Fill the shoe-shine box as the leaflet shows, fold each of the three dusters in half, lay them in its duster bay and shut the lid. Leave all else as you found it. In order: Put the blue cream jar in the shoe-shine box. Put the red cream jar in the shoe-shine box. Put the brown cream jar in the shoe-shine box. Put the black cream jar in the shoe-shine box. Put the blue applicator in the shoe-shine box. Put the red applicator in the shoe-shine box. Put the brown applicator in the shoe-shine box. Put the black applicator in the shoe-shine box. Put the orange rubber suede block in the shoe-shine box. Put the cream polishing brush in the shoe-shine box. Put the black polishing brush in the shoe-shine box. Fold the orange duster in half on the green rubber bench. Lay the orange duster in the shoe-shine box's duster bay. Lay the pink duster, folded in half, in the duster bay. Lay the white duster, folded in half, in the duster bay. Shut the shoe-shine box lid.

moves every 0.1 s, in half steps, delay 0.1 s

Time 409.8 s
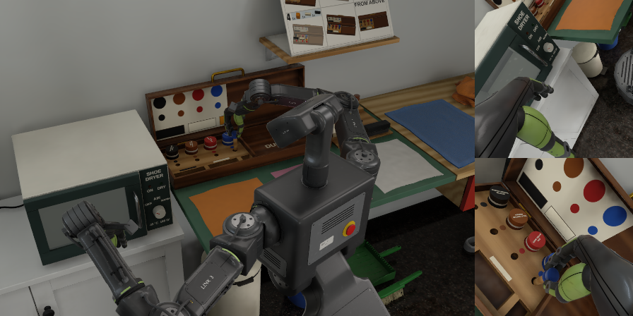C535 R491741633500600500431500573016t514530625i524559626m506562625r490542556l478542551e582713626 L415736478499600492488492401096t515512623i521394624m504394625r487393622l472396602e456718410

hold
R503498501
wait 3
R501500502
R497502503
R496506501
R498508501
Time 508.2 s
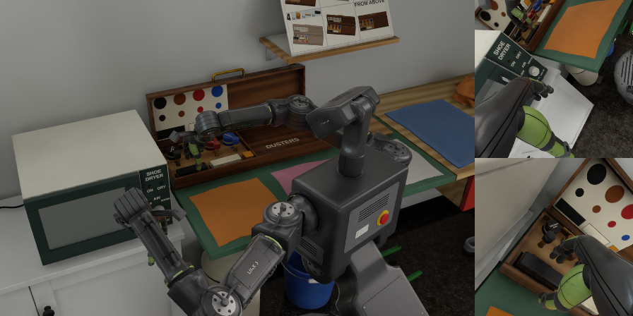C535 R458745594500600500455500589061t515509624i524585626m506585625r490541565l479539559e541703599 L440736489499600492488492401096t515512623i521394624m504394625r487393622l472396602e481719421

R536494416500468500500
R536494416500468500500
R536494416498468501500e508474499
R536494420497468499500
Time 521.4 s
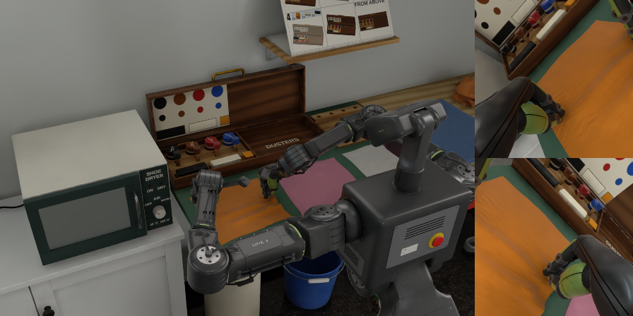C535 R518761571500600500442500582000t514545620i524548625m506551624r490543556l478542550e598707591 L472762550500600500520500402000t516455624i525449626m506452624r490459561l478460555e476718451

Rt500493502i501505502m500505502r500500502 Lt499506501i501496501m500492503
Rt500477505i503524504m501524505r500499503l501499503 Lt499527503i502476503m500477505r500500501l500500501
Rt501461503i501545501m501540503r500498504l500499504 Lt499550501i502459501m500449503r500500502
Rt501459499i499548497m500540500r500499503l500499503 Lt500550498i501456499m500451499l500501501
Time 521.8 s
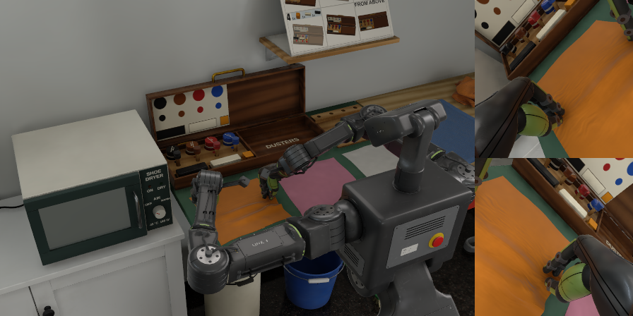C535 R518761571500600500442500582014t513531624i526557627m505562628r490542560l479540554e598707591 L472762550500600500520500402005t515463625i526443627m506443627r490460564l479460558e476718451

Rt501470496i499529496m500529496r500500502 Li499465495m500464495
R502498499i498518495m500515496r500500502l500500502 Li498479495m500481495
Rt501495498r500500502 Lm500495498
Rt501499500m501502499r500500502 Li499495498m500501500
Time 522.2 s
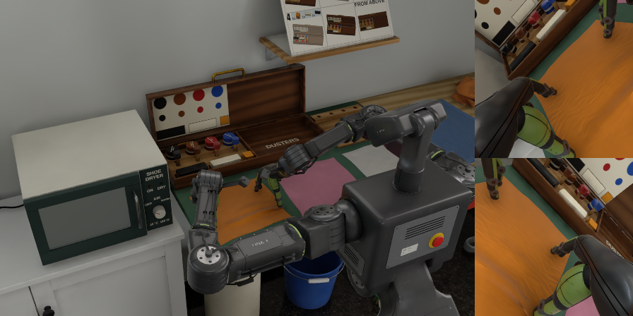C535 R518761571500600500442500582096t514488623i525599626m506605626r490540564l478539558e598707591 L472762550500600500520500402096t515512623i525398625m506391625r490460566l479461559e476718451

Rr500500502l501500501 Li499497499
hold
hold
hold
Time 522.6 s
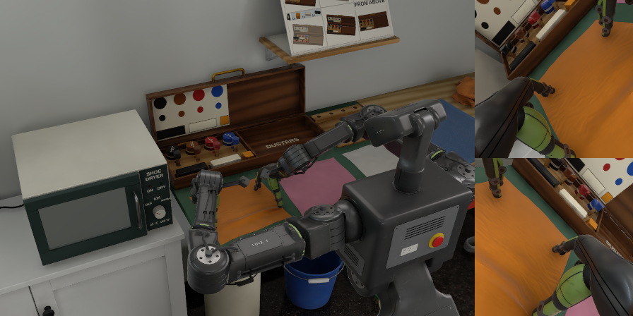C535 R518761571500600500442500582096t515487623i524601626m507606625r490540566l479539559e598707591 L472762550500600500520500402096t515513623i524395625m506393625r490460566l479461559e476718451

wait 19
R502500499 L502500499
R502510499 L504510499
R502516499 L504516499
R504514499 L502514499
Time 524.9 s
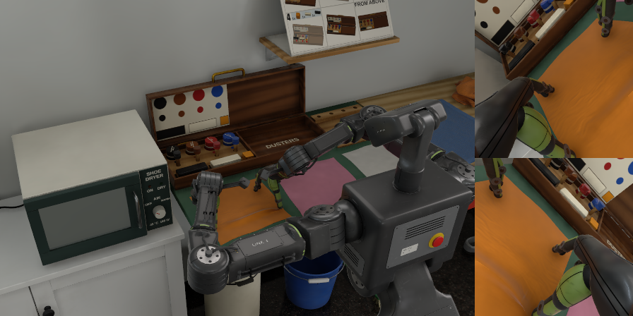C535 R518763570500600500442500582096t515487623i524602626m507606625r490540566l479539559e598707591 L472763550500600500520500402096t515513623i524394624m506393625r490460566l479461559e476718451

R504512499 L502512499
R503510501 L502510499m501500501
Ri500505498 L502508499496502500500
R501508502i500506498 Lm501501501
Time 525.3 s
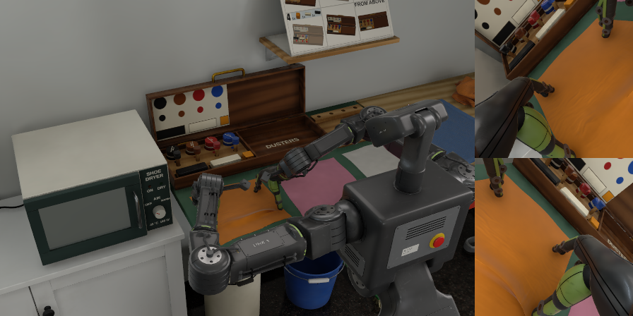C535 R518763570499600500442499582096t515488623i524602625m507607625r490540566l479539559e598708591 L472763550500600502520502402096t515512623i524394624m506393625r490460566l479461559e476717450

Rt499500500m499499501 Lt499500500
hold
Ri500501500 Lm502501501
R503508501i500498501
Rt500501500 Lt499499500
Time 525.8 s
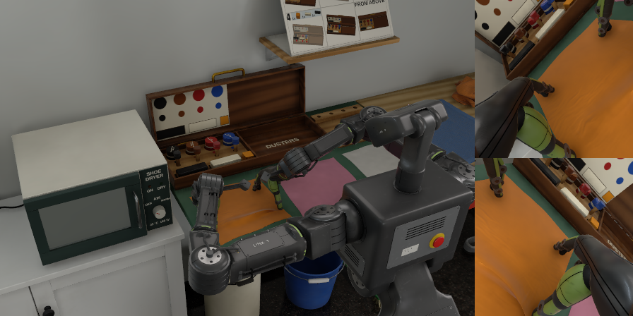C535 R518763570499600501442499582096t515487623i524607624m506607625r490540566l479539559e598708590 L472763550499600502519502402096t516512623i524394624m506393625r490460566l479461559e476717450

hold
Lt499499499
Rm500499501
Lt499498500m501502501
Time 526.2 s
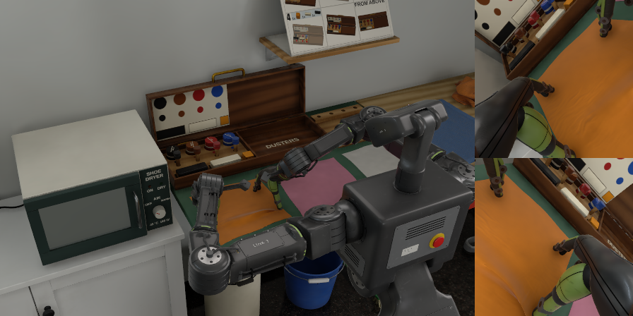C535 R518763570499600501442499582096t515488623i524605625m506607625r490540566l479539559e598708590 L472763550499600502519502402096t515512622i524394624m506393625r490460566l479461559e476717450

Lt500498501
Lt500500501m501502502
Rt500499500
Lt500501500
hold
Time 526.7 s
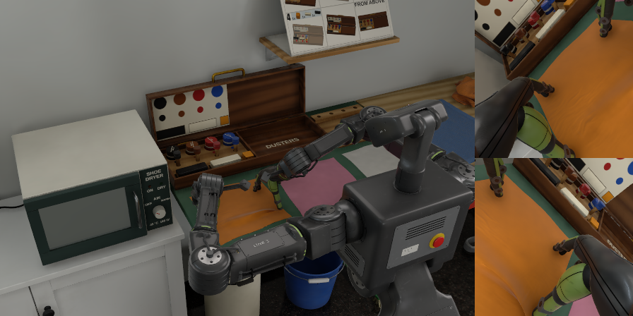C535 R518763570499600501442499582096t515488623i524605625m506607625r490540566l479539559e598708590 L472763550499600502519502402096t515511623i524394624m506393626r490460566l479461559e476717450

Lt501501500
Lm501502500
Rm500498500 Lt501500500
hold
L503508501495500498500t501499500
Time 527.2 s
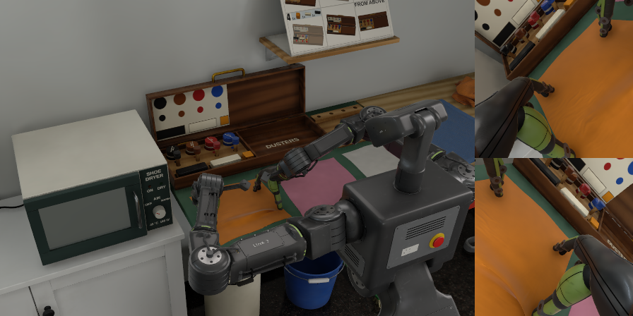C535 R518763570499600501442499582096t515487623i524605625m506606625r490540566l479539559e598708590 L472763550499600502519502402096t515511623i524394624m506393625r490460566l479461559e476717450

hold
L504508499497500499500
R503508501500500500500 L504508499499500498500t501498500
Lt501497500
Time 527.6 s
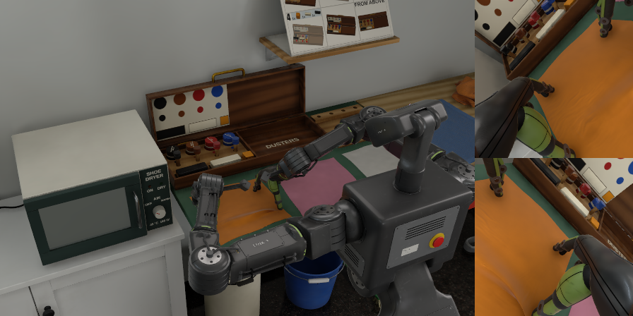C535 R518763570500600501443499582096t515487623i524605625m506606625r490540566l479539559e598708591 L472763550499600502520503402096t515511623i524394624m506393625r490460566l479461559e476717450

Rt499501500m500499501 L502508499
L503508501
Rt499502500 Lm501503501
hold
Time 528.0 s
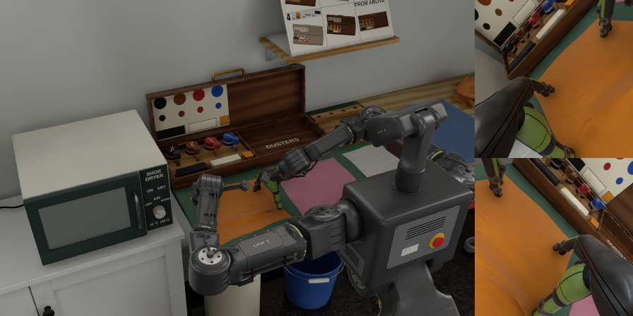C535 R518763570499600501443499582096t515488623i524605625m506606625r490540566l479539559e598708590 L472764550499600503520503402096t515510622i524394624m507393625r490460566l479461559e476717450

hold
Lt501498501
Rt499499499m500499501
Rt499498499 Lm501504501
Rt500511501i500491501m500491501 Lt500487503i500508501m500510500
Rt500515502i500488501m500488500 Lt500483502i500512501m500513500
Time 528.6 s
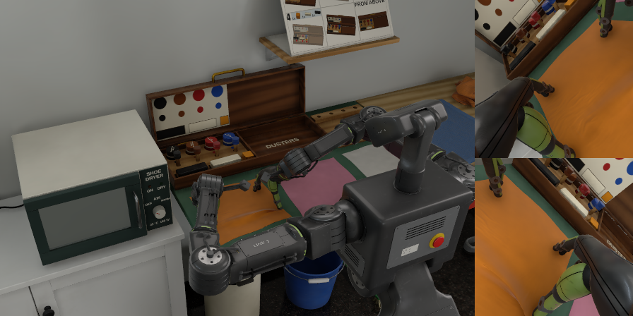C535 R518763570499600501443498582096t515488622i524605625m506606625r490540566l479539559e598708590 L472763550499600503520503402096t515510623i524394624m507393625r490460566l479461559e476717450

Ri500488500 Li500513500m500501500
R504508499i500490500m500501500 Lt500495501i500509500m500502501
Rt500510502i500495500 Lt500490502i500501501m500506501r500500499
Rt501524500i500502501 L501508502t501484502i500502501m500511501r500500497l501499498
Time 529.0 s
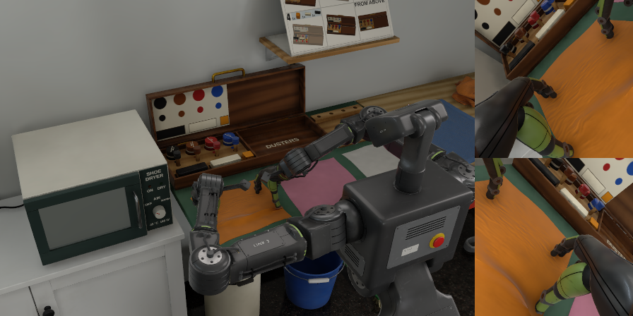C535 R518763570500600500442500582085t514497625i524589626m507603625r490540566l479539559e598708590 L472763550500600502520502402087t515505624i523409626m506397625r490460566l479461559e476717450

Rt502530498i500514500m500499501r500500499l500500499 Lt501480502i500504501m500512501
Rt502534497i500510500m500496501r500500497l500500497 L501508502t501481501r500500497l501499497
R499510509t502531496i500506500m500493501 L499508503r500500497
R497508510t502528496r500500497l501500497 Lm500506500l500500498
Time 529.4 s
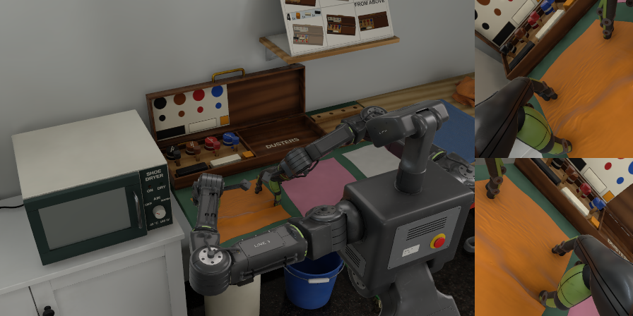C535 R518763569500600500442500582071t514516624i524599626m507604626r490540564l479539558e598708590 L473763549500600502520502402075t514498625i523411626m506404626r490460563l479460557e476717450

Rt502523496r500500497l501501498 Lt501486500i500502500m500506500r500500497l500500498
R501508504t501510499i500503499m499499500l501501498 L499508503t501486500i500502500l500500498
Rt500503501i500504499m499502500r500500497l500500498 Lt501486500i499502500m500505500r500499497l500499498
Rt499498502i500505499m500503500l500500498 Lt501486500i500503500m500505500r500499497l500499498
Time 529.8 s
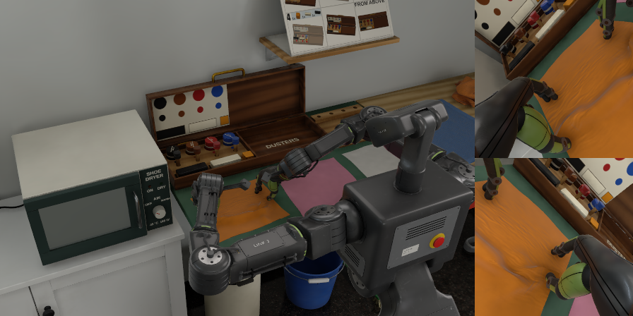C535 R518763570499600501442498582041t516542621i523596627m506601626r490540561l479540555e598708590 L472763550500600501519501402070t514495625i524413626m507408626r490460559l479460554e476717450

Rt499496502i500505499m500503500r500501498 Lt501486499i500504499m500505499l500499498
Rm500503500l500501500 Lt501486499m500505499r500499498l500499498
Ri500503499m500504500r500501501l500500501 Lt501485499i500504500m500505500
Rr500500502l500500502 Li500505500m500505500r500499499
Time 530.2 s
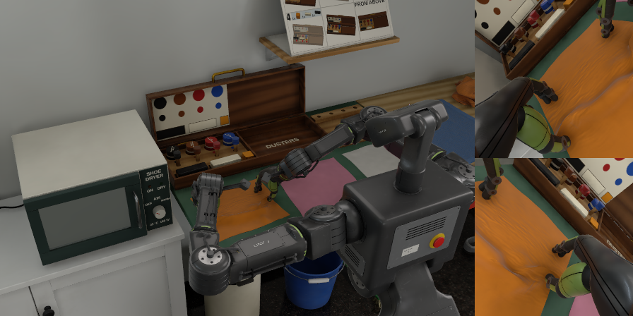C535 R518763570499600501442498582046t516540623i523601626m507601626r490541559l479540553e598708590 L472763549500600501520501402064t515492624i524416626m507413625r490458557l478459551e476717450

Rr500500503l500499502 Lt501489499i500504499m500503500r499499499
Rt500497501l500499502 Lt501493500
Rm499505500r500500502l501500502 Lr500500501l501500501
Lt501494500r500500502l501501502
R501506504500500500500r500500502l500500501 L501506504503500501500t501495500i500500501r500501503l501501503
